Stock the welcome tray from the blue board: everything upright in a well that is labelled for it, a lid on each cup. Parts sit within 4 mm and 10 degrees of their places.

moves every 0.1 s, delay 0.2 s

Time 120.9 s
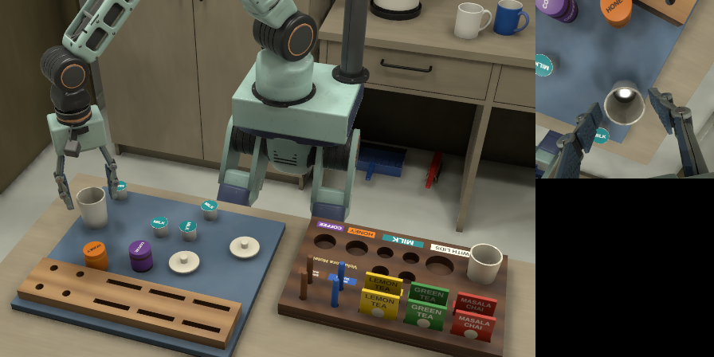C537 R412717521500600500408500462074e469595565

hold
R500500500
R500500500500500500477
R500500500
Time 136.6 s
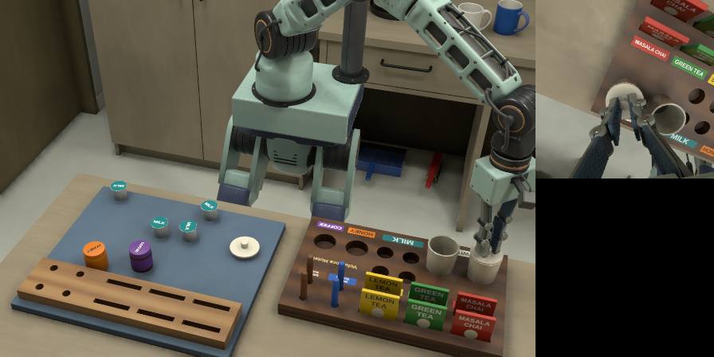C537 R601713479500600498408500462014e545608539

hold
hold
R500498500
R499491500
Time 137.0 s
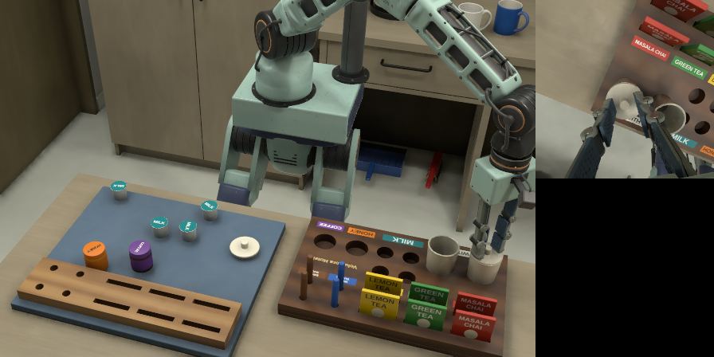C537 R601713479500600498408500462032e545608539

R494484501
R479482504
R464485507
R454489508
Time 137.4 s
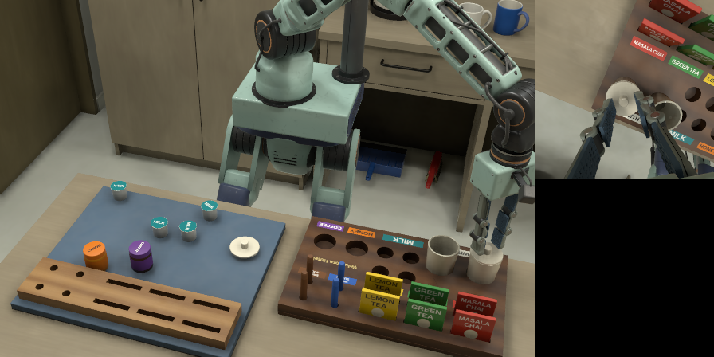C537 R600709479500600498408499462032e544606541

R450494509
R449497509
R449498509
R450499509
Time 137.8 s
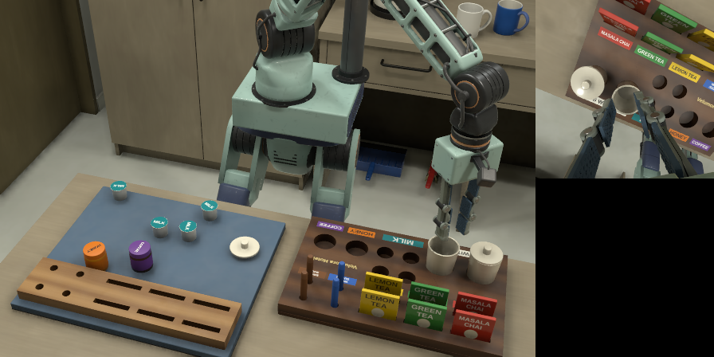C537 R581705483501600498408500462032e532596547

R449500509
R449500509501500501500
R448501508
R449501508
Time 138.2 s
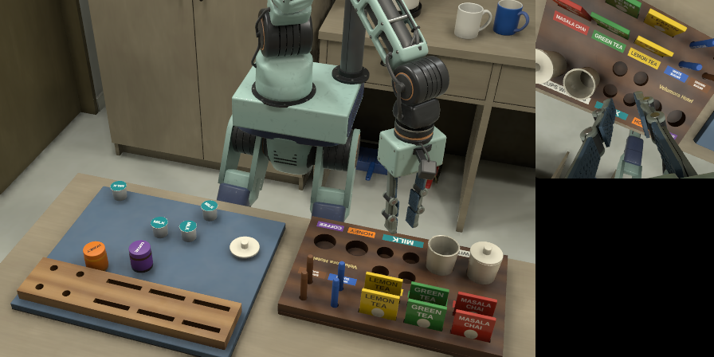C537 R556704488501600498408500462032e519587557

R449501509
R449501509
R449503508
R448505509501500501500
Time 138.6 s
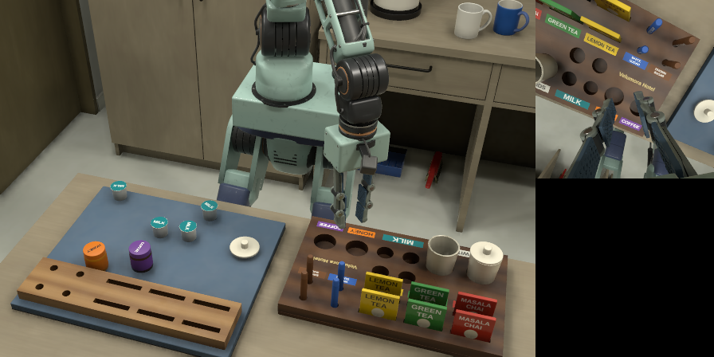C537 R536704491501600499408500462032e513584562

R450506509
R450509508
R452512508
R455517508
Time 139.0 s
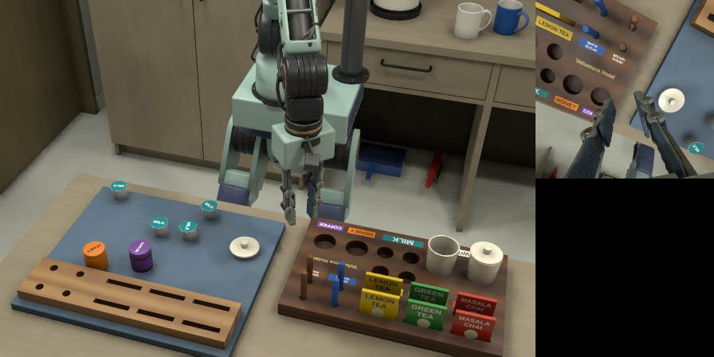C537 R514706496501600499408500462032e507583566

R462520507
R473522504
R483521503
R492517501
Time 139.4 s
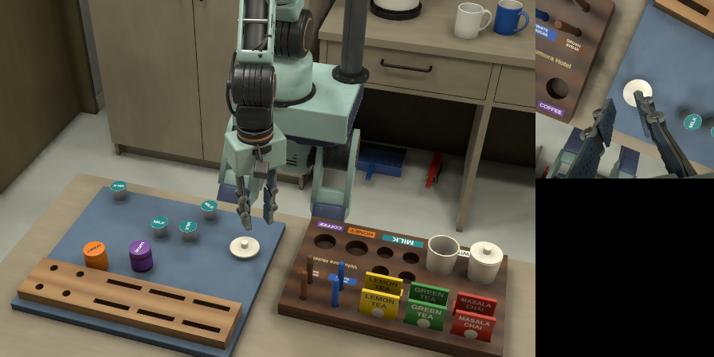C537 R494713499501600500408501461032e501584564

R497511500
R499505500
hold
hold
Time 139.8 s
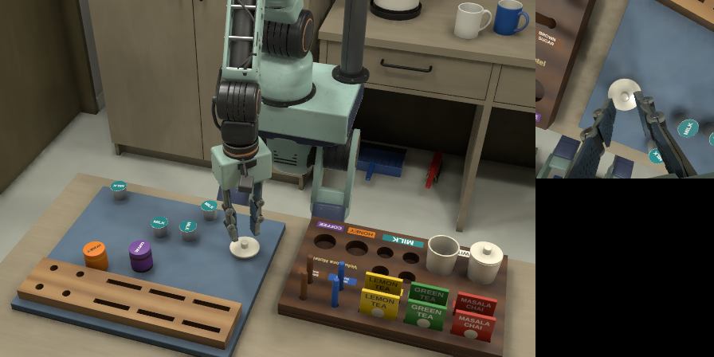C537 R489721500500600500408500461032e498586560

R501507499
R501514498
R501515498
R500512500
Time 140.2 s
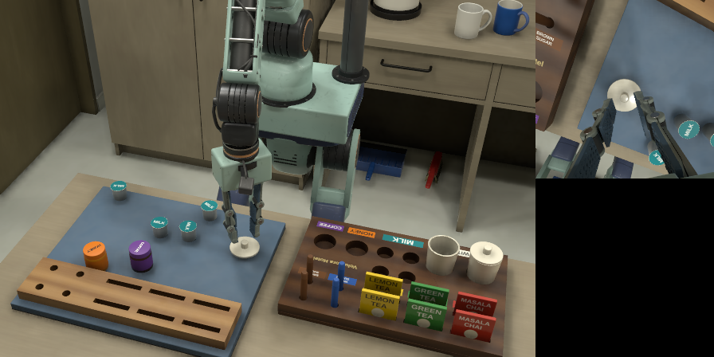C537 R489722500500600500408500461032e498587559

R500507500
R500502500
hold
hold
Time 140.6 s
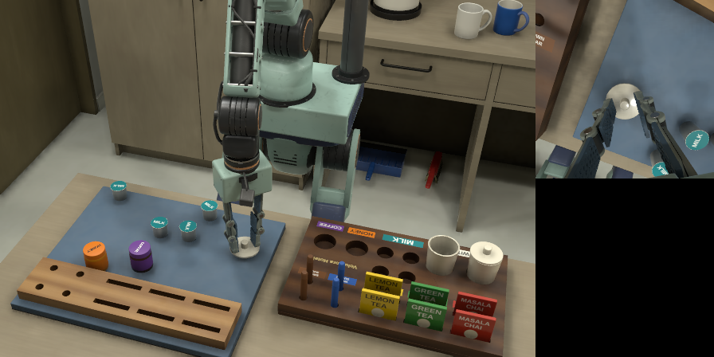C537 R490728500500600500408500461032e497589555

R500500500500500500478
hold
hold
hold
hold
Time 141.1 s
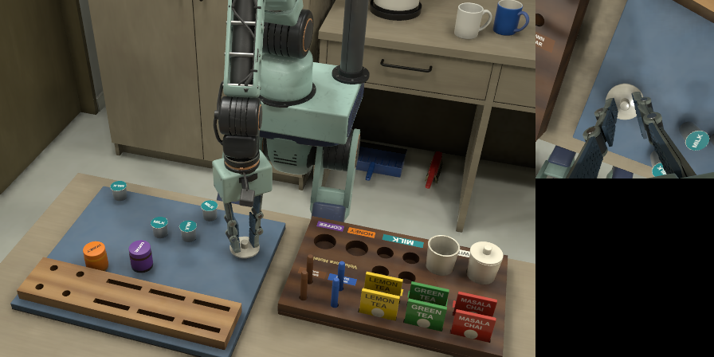C537 R490728500500600500408500461015e497589555

hold
R500499500500500500495
R502493500
R507485499
R520481497
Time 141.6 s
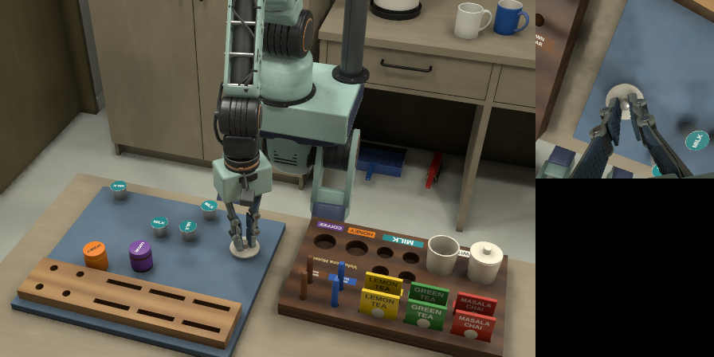C537 R490727500500600500408500461014e497589555

R533481495
R542482494
R547485494
R549488493
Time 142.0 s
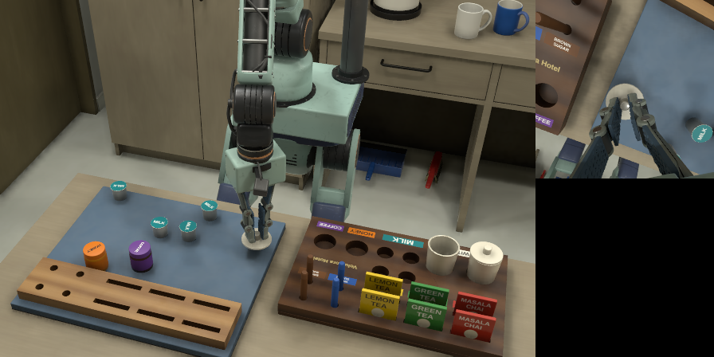C537 R500719498500600499408499462014e504586560

R549490493
R549491493
R550491492
R550492492
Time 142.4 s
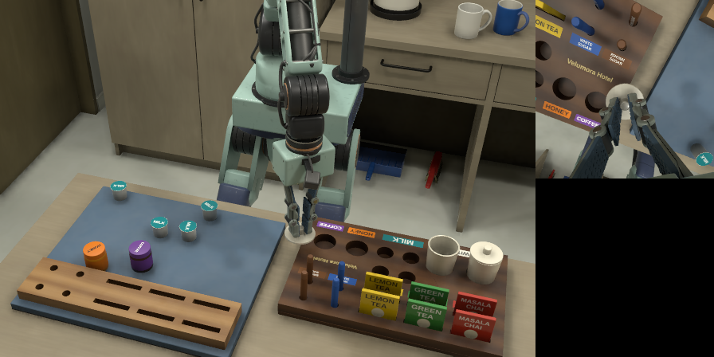C537 R522714495499600499408499462014e511585560

R551492493
R551493493
R550494493
R551494492501500499500
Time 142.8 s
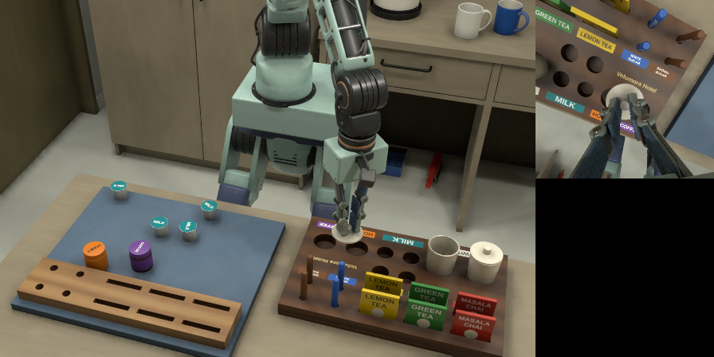C537 R541711491499600500408499462014e517587557

R550495492
R547497493
R545498494
R538500495
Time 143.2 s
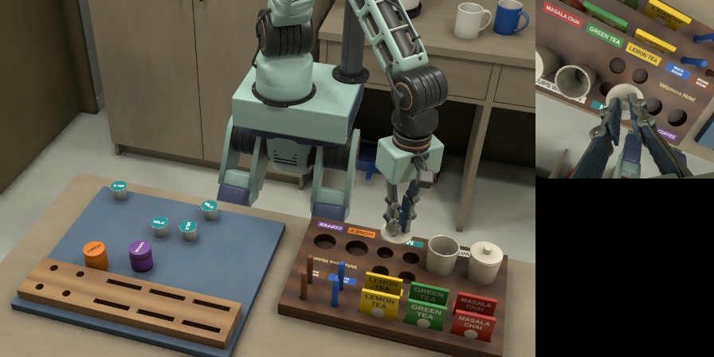C537 R563708488499600501408500462014e525591551

R529503496
R518505497
R510506498
R504504499
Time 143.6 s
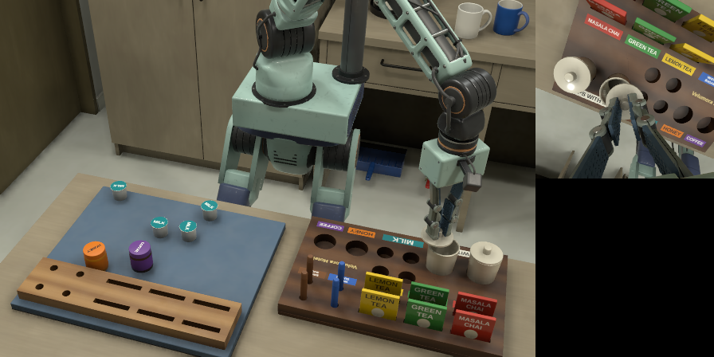C537 R580708485499600501408500462014e533597547

hold
hold
hold
hold
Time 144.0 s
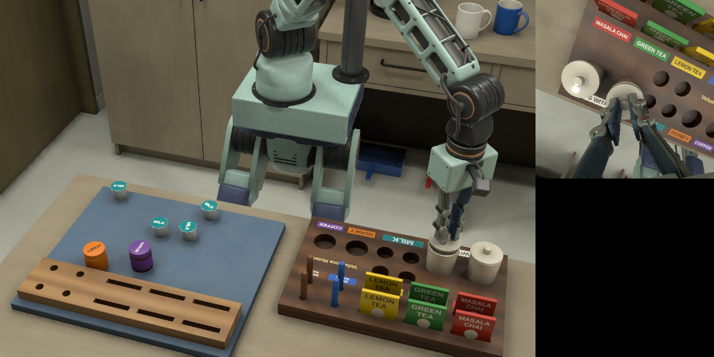C537 R583710485500600500408500462014e535598546

R500501500
R500502500499500500500
R500503500
R500504500499500501500
R500506500
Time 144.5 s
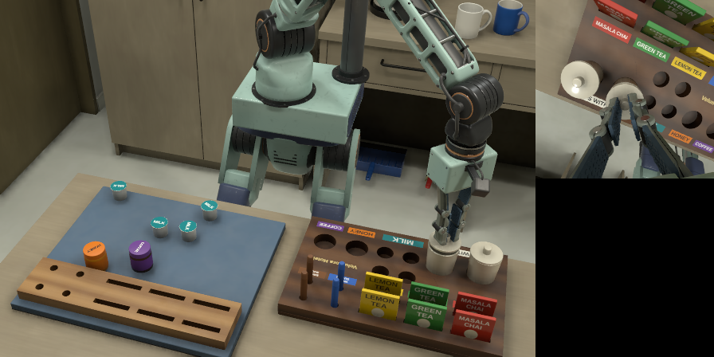C537 R583711485500600499408500462014e535598546

R500506501
R500505501
R500502500
hold
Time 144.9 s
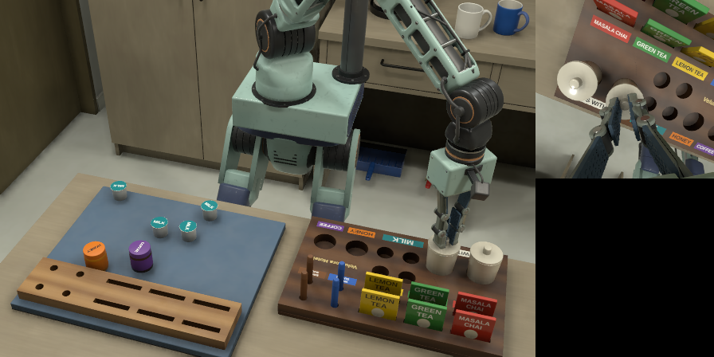C537 R583713485499600499408499462014e536599545

hold
R500501500500500500537
hold
hold
R500500500
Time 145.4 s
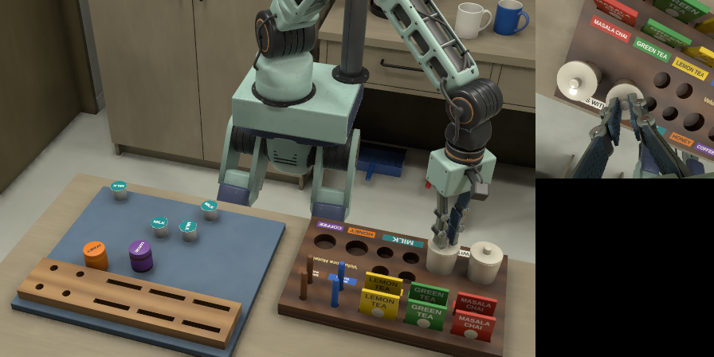C537 R583713485499600499408499462020e536599545

hold
hold
R500498500
R499490500
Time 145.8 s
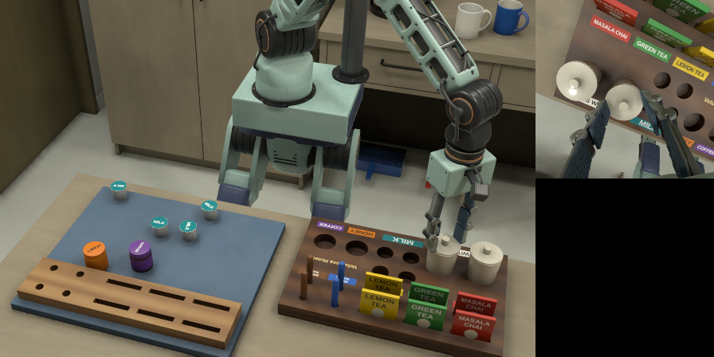C537 R583713485499600499408499462051e536599545

R493483502
R478481508
R463484513
R454488516
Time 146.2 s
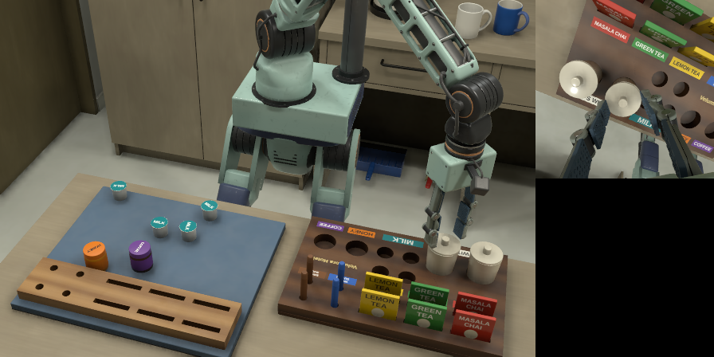C537 R580708486499600499408499462051e532595549

R450492517
R450495517
R449497517
R450498518
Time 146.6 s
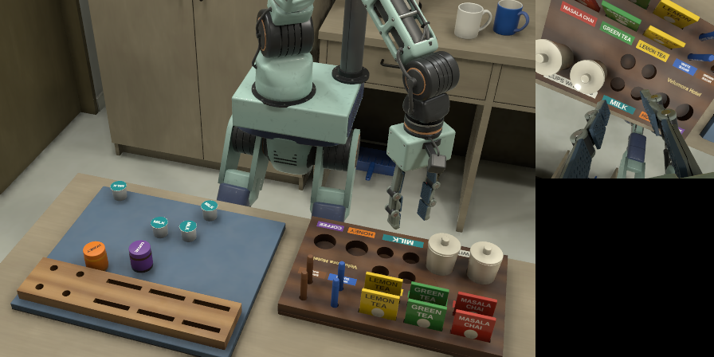C537 R560703493500600498408499462051e522586560

R449498518
R448499517
R448500517
R450500517
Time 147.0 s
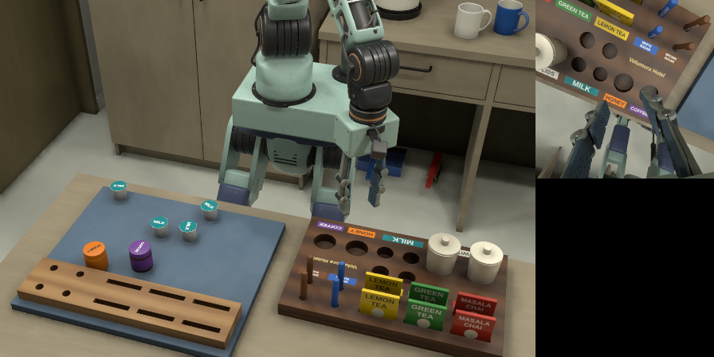C537 R538702501500600499408500462051e514581571

R449500518
R449502518
R449503517
R449504517
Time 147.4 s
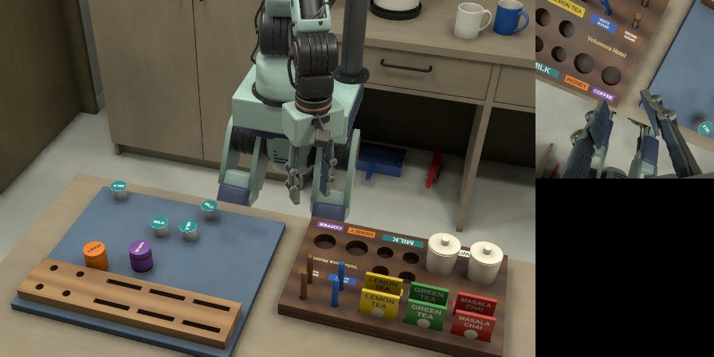C537 R515703509500600499408500462051e510578580

R450506517
R450509517
R451512517
R455516515
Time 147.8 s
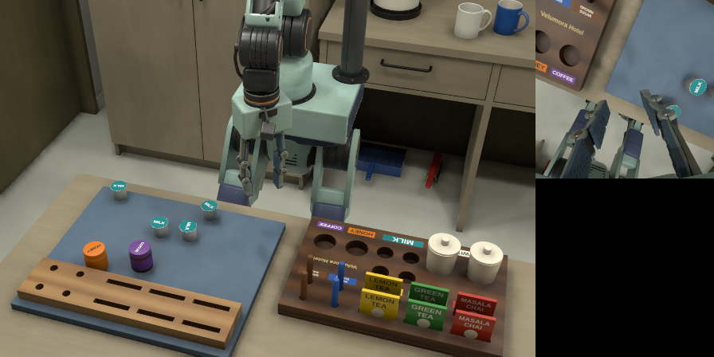C537 R496704516501600499408500462051e508578583

R460519513
R470522510
R482522506
R491518503
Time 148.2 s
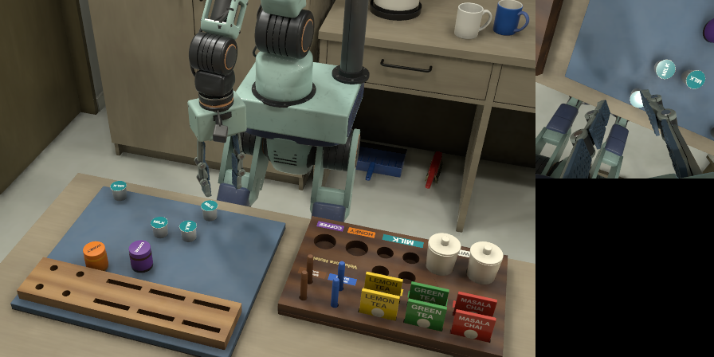C537 R476711523501600499408500462051e502579580

R497512501
hold
R500501500
R500500500
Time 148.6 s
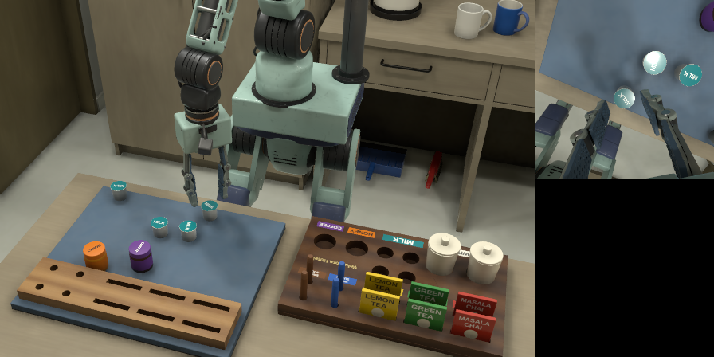C537 R471719525500600500408500462051e498581574

hold
hold
R500507500
R500513500
R501513500
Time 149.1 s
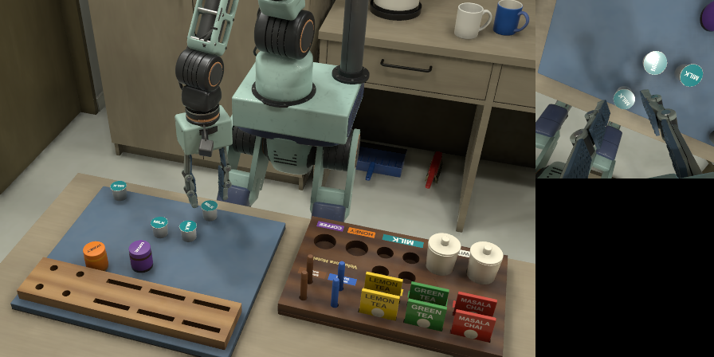C537 R471720525500600499408499462051e498581573

R501510500
R500506501
hold
R500500500
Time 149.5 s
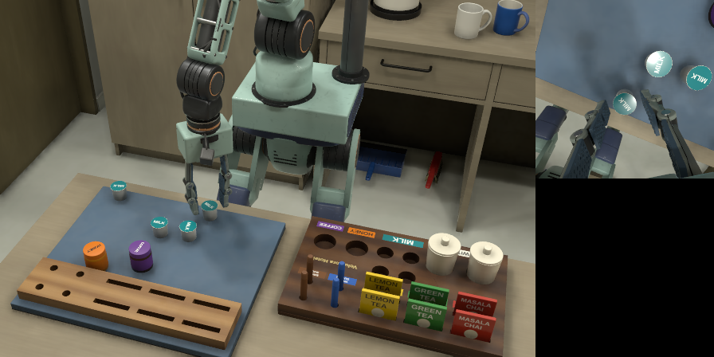C537 R471725525500600500408500462051e496583570

hold
R500500499500500500479
hold
R500500500
hold
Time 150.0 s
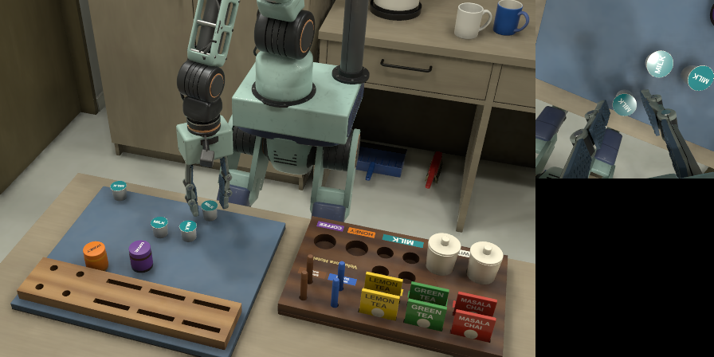C537 R471725525500600499408499462051e496583569

hold
hold
R500498500500500500495
R502492500
R506485498500499500500
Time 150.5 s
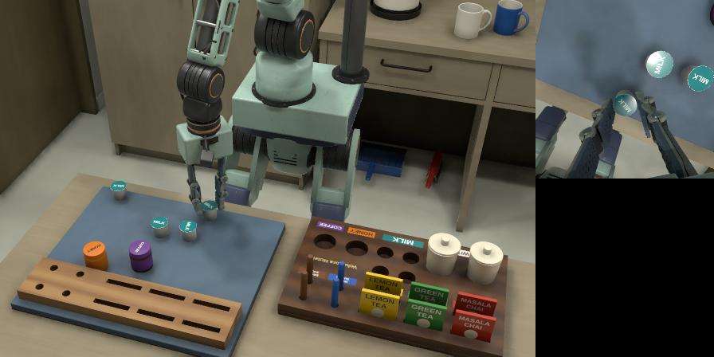C537 R471725525500600500408500462034e496583569

R517481494500497500500
R530481490501495500500
R541484487501493500500
R546489485500492499500
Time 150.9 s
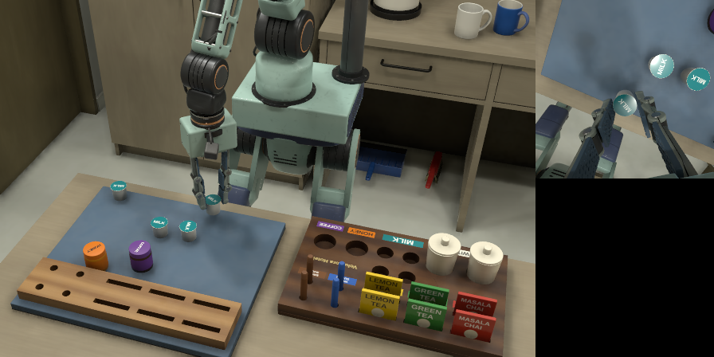C537 R474719524500600499408499460034e499581574

R548492483500493499500
R548495483500493499500
R548497484500493499500
R549498484500493499500
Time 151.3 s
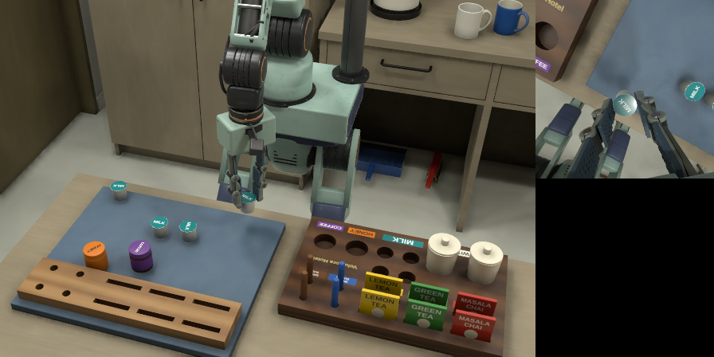C537 R494714517499600500413499450034e506579576

R549498483500493499500
R548500484500493499500
R549500484499492499500
R549501484499492499500
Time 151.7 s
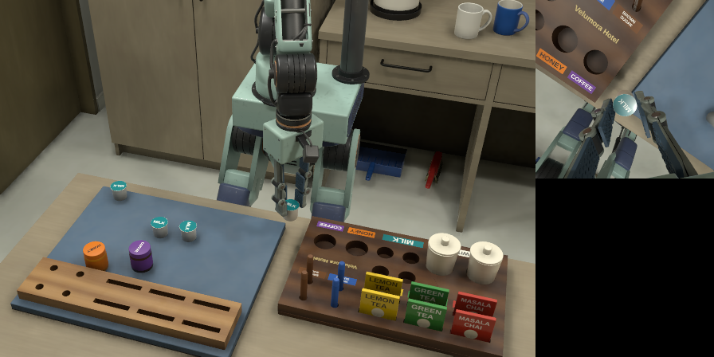C537 R515713509499600500419500441034e510581571

R549501483500493499500
R548502483500493499500
R548502484500493500500
R549503484500493500500
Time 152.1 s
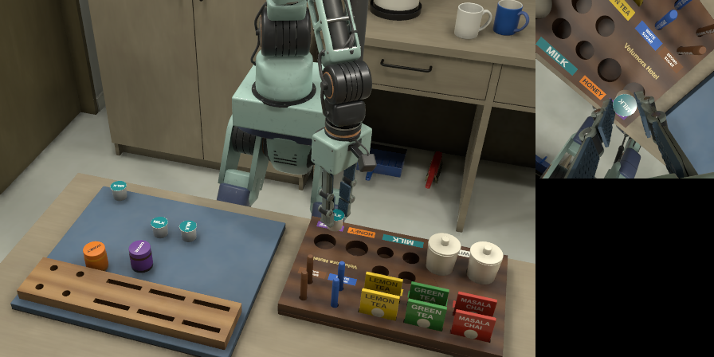C537 R539713501500600500427500431034e517585561

R546505484499493499500
R542507485499493499500
R534509489499495499500
R527510491499496499500
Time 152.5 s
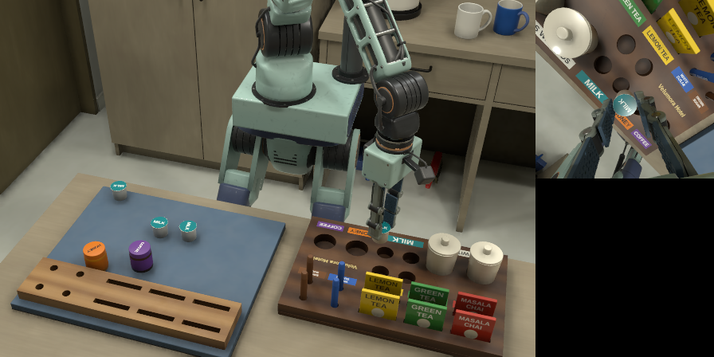C537 R559715494499600500435500424034e525591551

R516510494
R508509497500499499500
hold
R500501500
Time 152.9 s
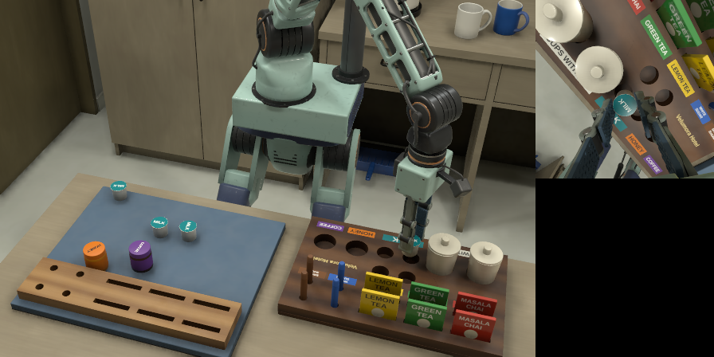C537 R569719490500600500439500421034e529595547

hold
hold
hold
R500501500
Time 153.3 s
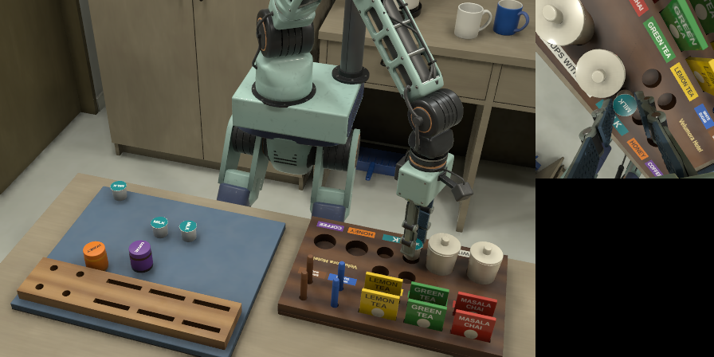C537 R570720490500600500439500421034e529596546

R500502500499500501500
R500504499
R501505500
R501506500
R500505500
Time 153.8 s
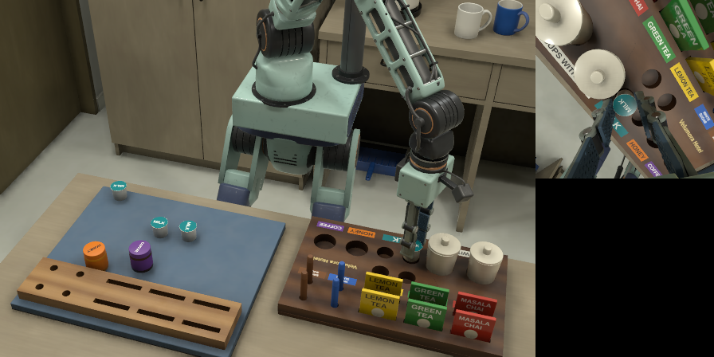C537 R570721490499600499439499421034e530596546

R500505500
R500505500
R500506500
R500506500
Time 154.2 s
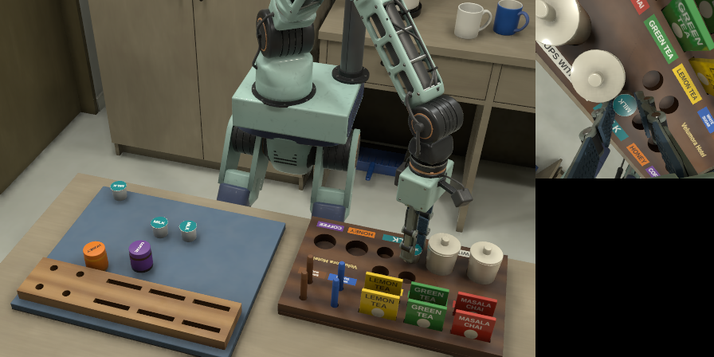C537 R570724490499600499439499421034e530597545

R500506500
R500505500
R500504501
hold
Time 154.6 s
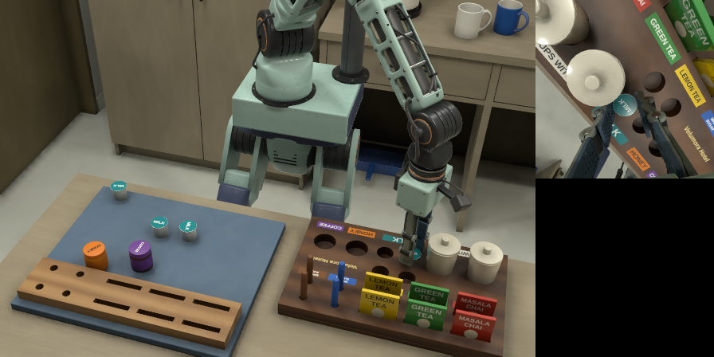C537 R570727490499600499439499421034e531598544

hold
R500501500500500500517
hold
hold
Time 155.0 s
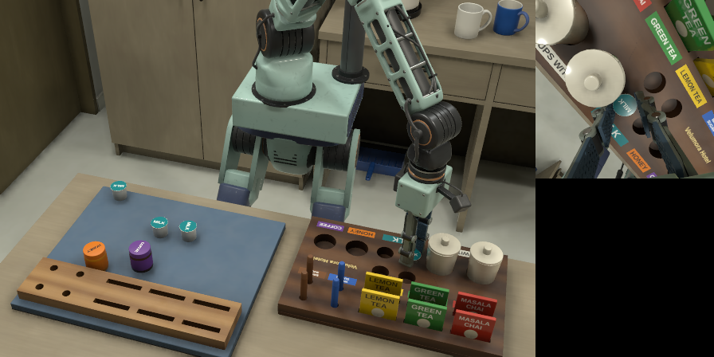C537 R570727490500600499439499421034e531598544

hold
R500498500
R498491501
R493484501
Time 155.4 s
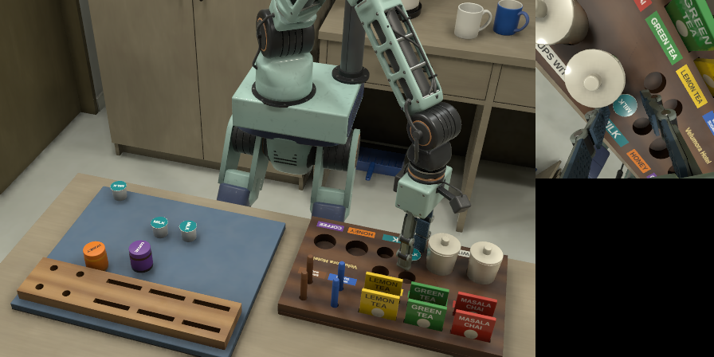C537 R570727490500600499439499421051e531598544

R477482504500502500500
R462484506500503500500
R452487508500504500500
R449491508501504500500
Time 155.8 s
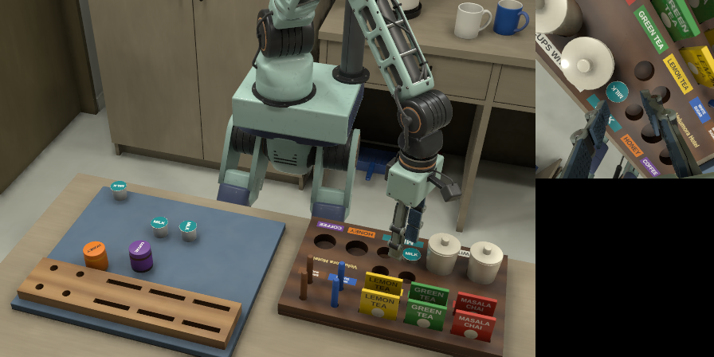C537 R563721491500600499438499422051e528595547

R448494508501504500500
R447495508501505501500
R446496509501505501500
R447497509500504501500
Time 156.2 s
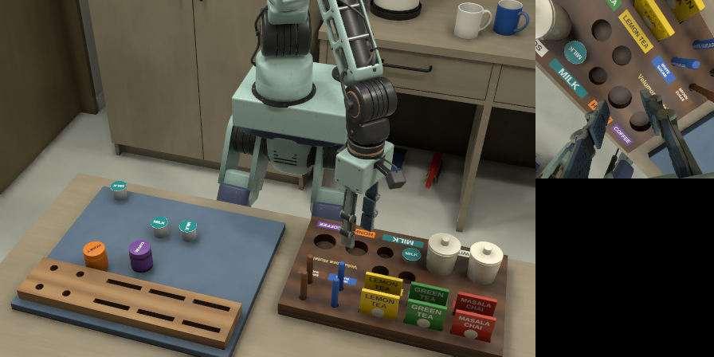C537 R540717495500600499433499426051e517588555

R446498509500504501500
R447498509501504500500
R447498509501504500500
R447499509500505501500
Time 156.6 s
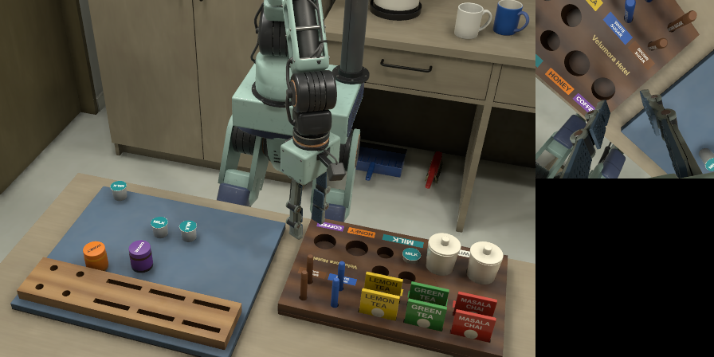C537 R517715499500600499428499430051e509584562

R448499508500505501500
R447500509500504501500
R445500509500504500500
R446500509501504500500
